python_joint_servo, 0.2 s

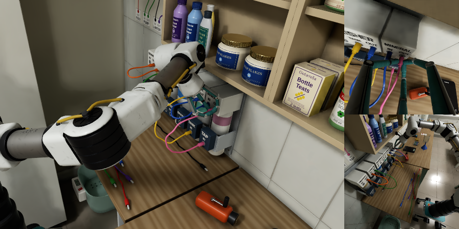R joints 131 53 -112 84 -93 67 -43, 742 -316 270, 63 -6 -77, -23 -97 -11, 8, tips 0 -14 197, 7 5 197, 1 7 194. Torso joints 288. Base. Camera 126 -899 780, 51 67 -54, 82 -57 8
arm.servo_j([2.284, 0.919, -1.959, 1.466, -1.624, 1.169, -0.751])
arm.gripper.move(0.008)
arm.move_thumb(0.000, -0.014, 0.197)
arm.move_index(0.007, 0.005, 0.197)
arm.move_middle(0.001, 0.007, 0.194)
torso.move(0.288)
base.move(0.000, 0.000, 0.000)

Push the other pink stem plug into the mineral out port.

arm.servo_j([2.260, 0.891, -1.954, 1.409, -1.617, 1.152, -0.777])
arm.gripper.move(0.039)
arm.move_thumb(0.000, 0.017, 0.183)
arm.move_index(-0.027, -0.016, 0.176)
arm.move_middle(0.026, -0.015, 0.177)
